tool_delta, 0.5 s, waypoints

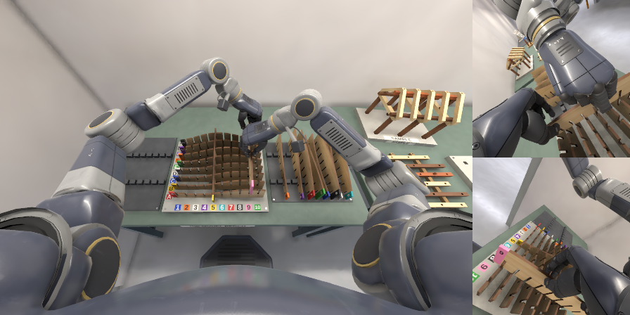R 52 462 314, -5 100 4, -100 -5 -1, 1, tips 15 39 124, 23 55 125, 5 55 125, -11 42 56, -22 42 51. L 51 451 418, 0 100 -5, -100 0 0, 5, tips 15 -32 124, 16 -61 125, 7 -43 73, -10 -40 66, -21 -39 59. Base. Head 0 57. Camera 665, 0 84 54, 100 0 0

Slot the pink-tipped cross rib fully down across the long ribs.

R500501499500500500499t502518492i498491496m500491495r500500500l501499501 L499501515500500500496t500498500i500503500m500500500r500500500l500499500 B500500500
